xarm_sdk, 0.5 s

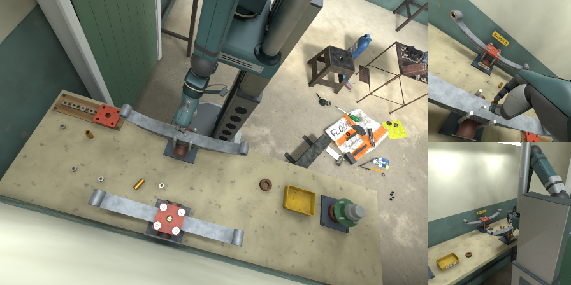R 122 413 181, -5 1 -100, 26 97 0, 2, tips 16 33 124, 16 57 126, 7 44 66. Base. Camera 83 741 866, -10 -41 -91, -95 -23 21
arm.set_servo_cartesian([122.5, 413.4, 180.9, -179.7, -2.9, 164.9])
arm.set_gripper_position(21)
arm.move_thumb(15.9, 33.4, 124.1)
arm.move_index(16.3, 57.4, 126.0)
arm.move_middle(6.5, 44.2, 66.1)
base.move(0.0, 0.0, 0.0)

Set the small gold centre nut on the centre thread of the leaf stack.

arm.set_servo_cartesian([122.3, 413.5, 164.0, -179.9, -3.1, 165.1])
arm.set_gripper_position(3)
arm.move_thumb(17.0, 39.2, 122.4)
arm.move_index(16.9, 51.3, 123.6)
arm.move_middle(6.5, 44.2, 65.9)
